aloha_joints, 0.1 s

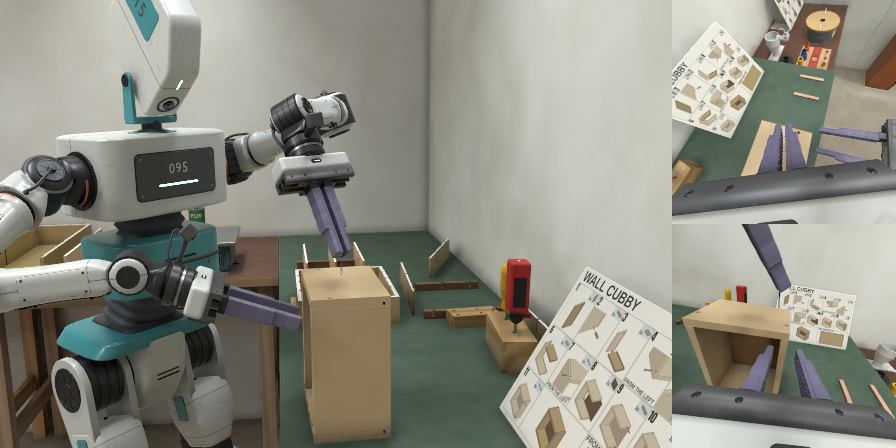R joints 41 59 -50 114 -114 25 1, 565 -124 222, 66 67 -34, 71 -70 0, 40. L joints 112 10 -97 80 -97 68 52, 607 -47 326, 55 -20 -81, -36 -93 -2, 6. Torso joints 387. Base. Camera 1258 -880 577, -61 77 -20, 79 62 -2
[1.953, 0.179, -1.698, 1.398, -1.688, 1.183, 0.916, 0.05, 0.723, 1.031, -0.880, 1.998, -1.982, 0.439, 0.017, 0.31, 0.387, 0.000, 0.000, 0.000]

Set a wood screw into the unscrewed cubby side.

[1.919, 0.128, -1.688, 1.338, -1.677, 1.157, 0.868, 0.00, 0.723, 1.032, -0.881, 1.998, -1.979, 0.438, 0.014, 0.31, 0.387, 0.000, 0.000, 0.000]
